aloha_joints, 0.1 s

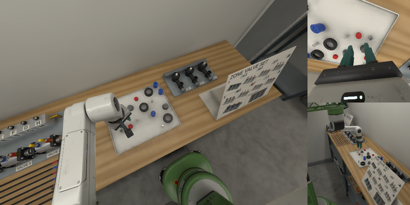R joints -95 69 103 103 -67 -83 -35, 650 248 117, 0 0 -100, -39 92 0, 34. Torso joints 593. Base. Head -28 68. Camera 492 168 629, 33 -18 -93, -47 -88 0
[-1.652, 1.210, 1.793, 1.799, -1.168, -1.446, -0.615, 0.36, 0.593, 0.000, 0.000, 0.000, -0.490, 1.187]

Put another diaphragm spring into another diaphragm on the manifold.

[-1.699, 1.198, 1.806, 1.692, -1.165, -1.396, -0.477, 0.36, 0.593, 0.000, 0.000, 0.000, -0.490, 1.185]
